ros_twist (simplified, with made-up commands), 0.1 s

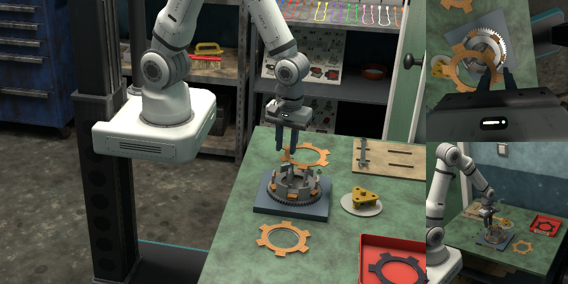R 432 -132 133, 0 0 -100, -97 25 0, 28. Base. Camera 555 -1464 890, -20 85 -49, 97 24 1

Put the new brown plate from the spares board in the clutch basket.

twist: {linear: {x: -0.027, y: -0.024, z: -0.112}, angular: {x: 0.00, y: 0.00, z: 0.00}}
gripper: {position: 0.000}
cmd_vel: {linear: {x: 0.000, y: 0.000}, angular: {z: 0.00}}
